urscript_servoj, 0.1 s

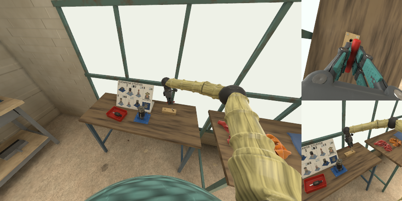R joints 89 34 76 74 -95 -90 -30, 879 -288 148, -11 -28 -95, -94 34 1, 14. Torso joints 781. Camera 135 -9 819, 76 -8 -64, -10 -99 0
servoj([1.5474, 0.6008, 1.3205, 1.2833, -1.6617, -1.5777, -0.5262])
rq_move(223)
set_torso([0.781])

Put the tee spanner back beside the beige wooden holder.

servoj([1.5465, 0.6097, 1.3157, 1.2865, -1.6623, -1.5709, -0.5318])
rq_move(255)
